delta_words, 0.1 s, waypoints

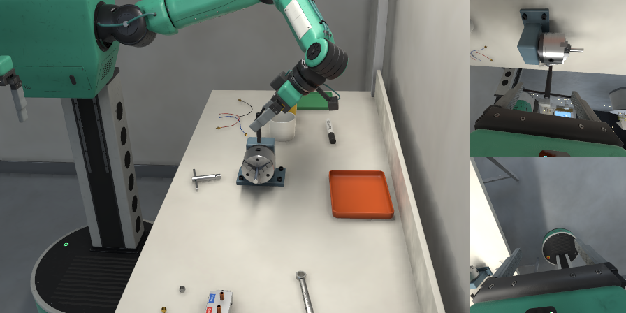R -517 453 1020, 0 100 0, -99 0 13, 110. L 39 550 1165, -67 72 20, -31 -2 -95, 99. Camera 756, -2 49 87, 100 5 0

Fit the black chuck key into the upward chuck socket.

R right 0 tipaway 0 L down 1 away 2 tipaway 0 close 10
